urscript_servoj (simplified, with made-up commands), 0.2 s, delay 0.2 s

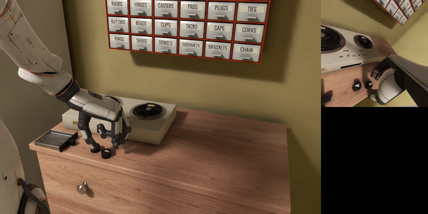R joints -51 -5 133 -64 64 91, 412 236 51, 0 0 -100, 88 -47 0, 41, tips 21 35 176, 33 98 178, 9 98 178, -14 57 94, -31 56 85. Torso joints 537. Base. Camera 7 -363 505, 66 61 -43, 68 -74 0
servoj([-0.8957, -0.0845, 2.3179, -1.1190, 1.1164, 1.5919])
rq_move(178)
set_thumb([0.021, 0.035, 0.176])
set_index([0.033, 0.098, 0.178])
set_middle([0.009, 0.098, 0.178])
set_ring([-0.014, 0.057, 0.094])
set_little([-0.031, 0.056, 0.085])
set_torso([0.537])
set_base([0.000, 0.000, 0.0000])

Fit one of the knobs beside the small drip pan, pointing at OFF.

servoj([-0.8955, -0.0457, 2.3379, -1.1363, 1.0682, 1.6611])
rq_move(177)
set_little([-0.030, 0.055, 0.085])
